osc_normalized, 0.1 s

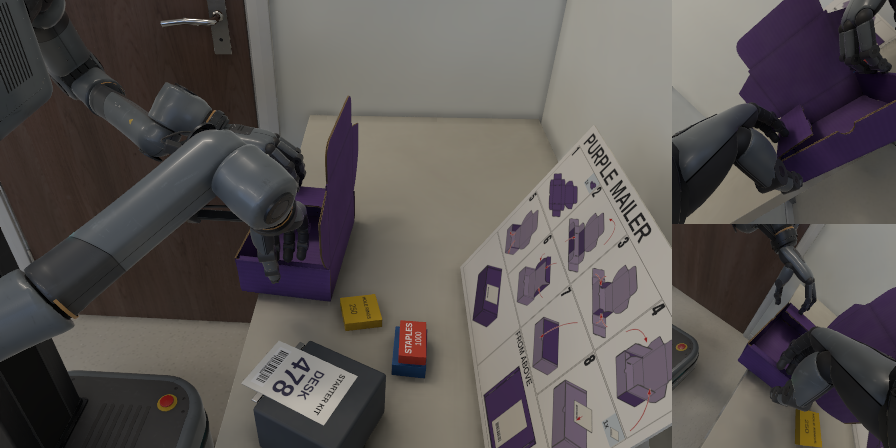R 497 -63 862, 1 -1 -100, 4 100 -1, 27, tips 16 23 124, 25 66 124, 6 68 124, -15 70 121. L 456 160 849, 38 -9 -92, -92 1 -38, 59, tips 17 -9 124, 27 -84 125, 6 -86 124, -16 -85 121. Base. Camera 648 -687 1394, -8 80 -59, 100 8 -2

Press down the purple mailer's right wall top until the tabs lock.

[0.019, -0.002, 0.150, 0.043, -0.021, 0.009, 0.00, -0.001, 0.006, 0.000, 0.000, 0.000, 0.000, 0.000, -0.006, 0.000, 0.000, 0.000, 0.000, 0.040, 0.000, 0.090, 0.009, -0.076, 0.000, 0.20, 0.000, 0.000, 0.000, 0.000, 0.000, 0.000, 0.000, 0.000, 0.000, 0.000, 0.000, 0.000, -0.001, 0.000, 0.002]
